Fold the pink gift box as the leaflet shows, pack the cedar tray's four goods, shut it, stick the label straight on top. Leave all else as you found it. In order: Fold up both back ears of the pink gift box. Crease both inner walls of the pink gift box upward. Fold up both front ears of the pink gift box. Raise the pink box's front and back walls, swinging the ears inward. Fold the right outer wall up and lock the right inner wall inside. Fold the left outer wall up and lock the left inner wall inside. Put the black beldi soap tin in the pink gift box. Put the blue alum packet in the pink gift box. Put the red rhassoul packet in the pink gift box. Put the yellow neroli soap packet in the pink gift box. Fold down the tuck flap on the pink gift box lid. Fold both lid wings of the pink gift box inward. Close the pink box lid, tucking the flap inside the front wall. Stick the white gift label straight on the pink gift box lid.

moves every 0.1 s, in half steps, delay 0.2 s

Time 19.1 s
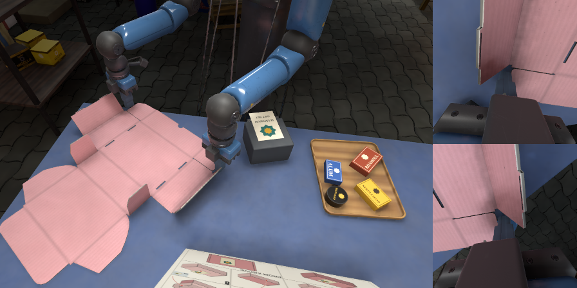C550 R423653426500600500423500564000e473587488 L503653360501600500423501564000e556587419

R506480494 L495480504
R506472494 L494474506
R509468494 L492468509
R511466491 L490466512
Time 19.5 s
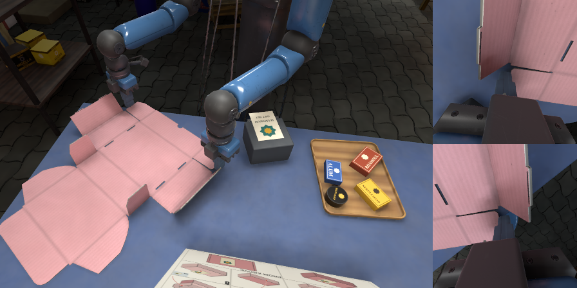C550 R424650425499600500423499563000e473587488 L502649360501600499423501564000e557587419

R515468488 L487468513
R514474490498500496500 L488474511502500504500
R500494500492500490500 L500496500508500510500
R485518512487500484500 L515520488514500514500
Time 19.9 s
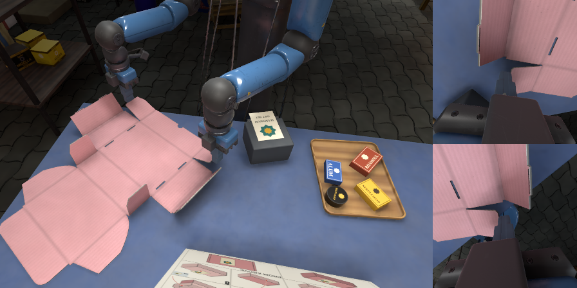C550 R426642424499600500423499563000e473587488 L500642362501600499423501563000e557587419

R480534516483502482500 L520534484517500518500
R484540513483502482500 L516540487516500520500
R494534506484500480500 L506534494516500520500
R501522498487498484500 L497520501513500516500
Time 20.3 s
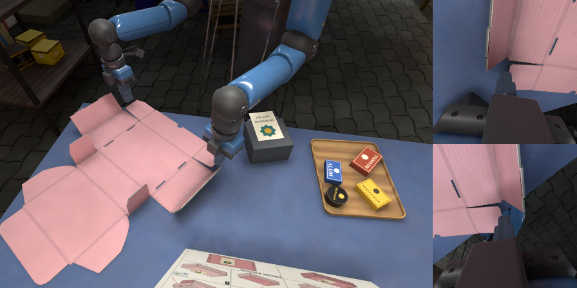C550 R423647426512599490424515563000e474587487 L503647360489599509423485563000e556587419

R508504491491500492500 L490504508508500510500
R515488488 L487490513
R518474488498500496500 L486476514502502504500
R520466484496500495500 L483466518504502505500
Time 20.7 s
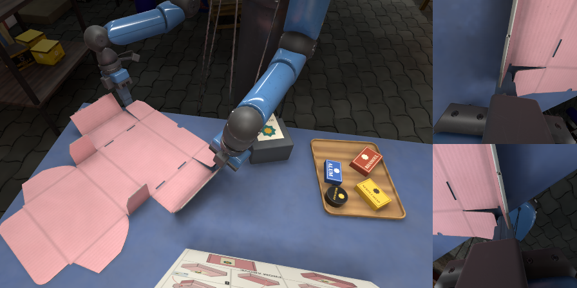C550 R424651425521596482426528561000e473587486 L502650360478596517426472561000e555587419

R527460477496500495500 L473462526505500503500
R537460469 L464462533
R546466463502500501500 L456466538499502497500
R549470458506500506500 L452470540494500494500
